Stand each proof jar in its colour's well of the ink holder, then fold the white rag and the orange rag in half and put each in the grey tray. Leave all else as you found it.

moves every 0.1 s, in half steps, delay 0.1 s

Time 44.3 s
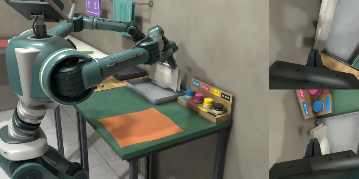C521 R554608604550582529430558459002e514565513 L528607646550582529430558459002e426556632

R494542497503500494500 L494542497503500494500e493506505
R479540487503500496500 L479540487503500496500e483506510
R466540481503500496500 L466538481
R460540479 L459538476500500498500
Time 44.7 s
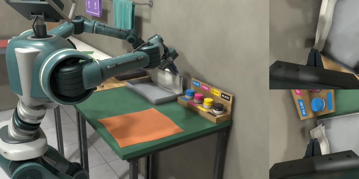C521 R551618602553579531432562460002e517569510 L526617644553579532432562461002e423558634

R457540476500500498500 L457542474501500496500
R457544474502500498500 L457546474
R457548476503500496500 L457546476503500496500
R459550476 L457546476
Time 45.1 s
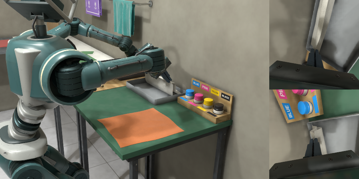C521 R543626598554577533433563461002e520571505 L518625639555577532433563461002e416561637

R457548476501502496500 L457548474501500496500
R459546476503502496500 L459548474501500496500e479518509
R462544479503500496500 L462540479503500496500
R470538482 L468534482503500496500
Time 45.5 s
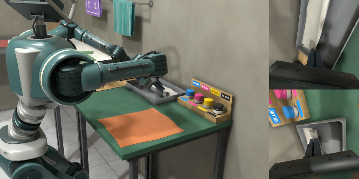C521 R534636593557575533435566462002e521575503 L509635634557575533435566462002e412565639

R479526487500500498500 L477526487
R487516492 L485518492
R492508497
L498502500
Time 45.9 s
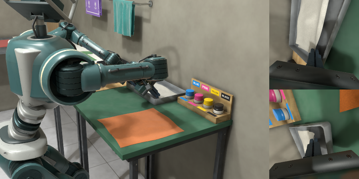C521 R530641590558574534436567462002e521577503 L505640632558574534436567462002e410568640

R500500500
hold
R500498500500500500518 L500500500500500500518
R502496502 L504498501
R506494503 L506496503
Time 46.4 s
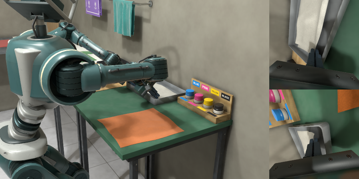C521 R530641590558575534436567462010e521577503 L505640632558574534436567462007e410568640

R506494503 L504498501500500500500
R504494503 L500500500
R498490500 L496494497
R491484495 L491488493
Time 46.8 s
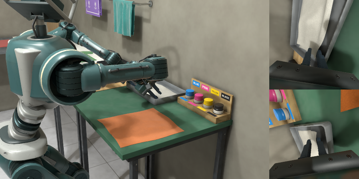C521 R531639591558574534436567462020e521576503 L506639632558574534436567462020e410567640

R481472489 L479472487
R472458482 L472458484
R465448473 L467448476
R464446463497500504526 L468448466499500504526
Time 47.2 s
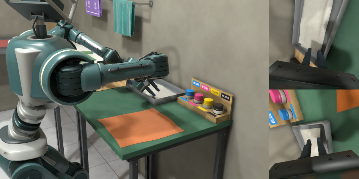C521 R526633588558574534436567462020e522572500 L501632630558574534436567462020e405564640

R469456444495500509500 L473456448497500510500e499464496
R476470424492502515500 L479468429492502515500e522462489
R484490403489502521500 L486488407489502519500e546468484
R490506390487502524500 L492504394487502523500
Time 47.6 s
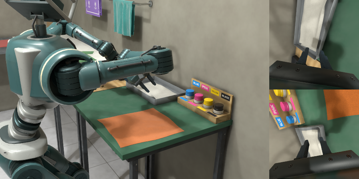C521 R520625574552580530431560460045e526567489 L496624617552580530431560460045e408557638

R493510382486502526500e517492399 L494510388486502526500
R491512380486502526500 L495512384486504528500
R491512380486502526500 L495512384486504526500
R491512380484502526500 L497512385486502526500
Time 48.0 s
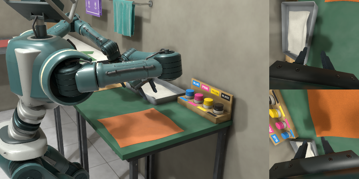C521 R519626550536591521421542456046e529566466 L495626593537591521420542457046e426554631

R491512380484504526500 L495510384486502526500e581494448
R491512380484504526500 L495510386484502526500e576500445
R491510380484502526500 L495510386484502526500e575510439
R491510382486502526500 L497508387484504526500e569516438
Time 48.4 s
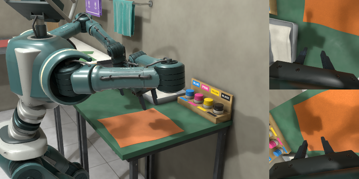C521 R518628525519598511414522455046e525568443 L494628568519598511414522454046e443554619

R492510392487502524500 L495506397487504524500
R492508406487502521500 L495506413489502521500
R495506433490502515500 L496506437492502513500
R495504459494502511500 L499504462495502507500
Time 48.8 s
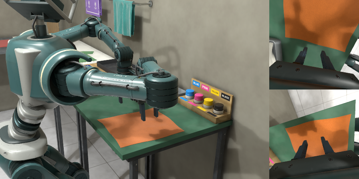C521 R516630503503600502411504455046e517570426 L493630548502600502411503455046e454558608

R498504482 L500504482497500504500
R501506494 L501506496
hold
L500502502
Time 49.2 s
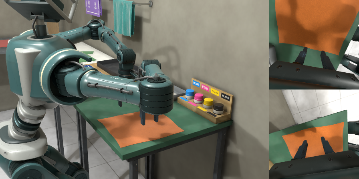C521 R516631499500600500411500455046e516571423 L493631544500600500411500455046e455559607

R500502500 L500502500
hold
hold
hold
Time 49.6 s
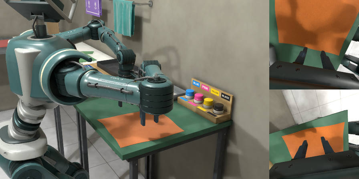C521 R516631499500600500411500455046e516571424 L493631544500600500411500455046e455560607

R502510502 L504510499
R506524503 L506522499
R508544503 L512540498
R509556505 L515552496500502500500
R507554505e507510509 L513550496
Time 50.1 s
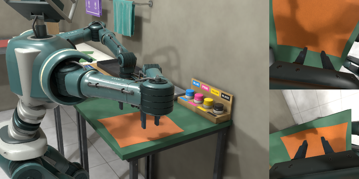C521 R517638500500600500411500455046e517573425 L495637544500600501411500455046e457564605

R506540503 L508538497
R504526501 L502524498
R500514500500502500500 L500514502
R500506500 L500506500
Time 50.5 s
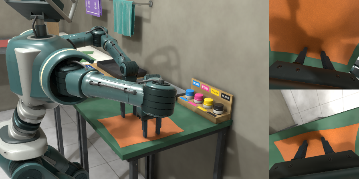C521 R518645500500600500411500455046e518575426 L497644543500600501410500456046e458568604

R500506500500500500490 L500506500498500500490
R500506500500500500490 L500506500498500502490
R502506500500500500490 L498508500500500502490
R502508500500500500490 L498508500500500502490
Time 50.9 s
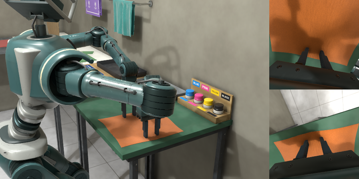C521 R518645500500600500410500456037e518575426 L497644543501600500410501456037e458568604

R502508500500500500490 L498508500500500502490
R500508500500500500490 L498508500498500502490
R500508500500500500490 L498508500500500502490
R500508500500500500490 L498508500500500502491e500494498
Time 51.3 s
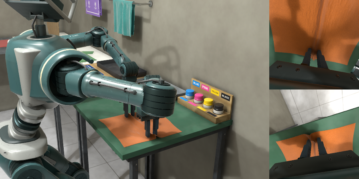C521 R518645500500600500410500456017e518575427 L497644543501600500410501456015e458568604

R502508500502500500492 L496508499500500502493e500494498
R500508500500500500495 L496508499498500502495e500500500
R500508498500500500500 Le500506502
L498508500500500502500
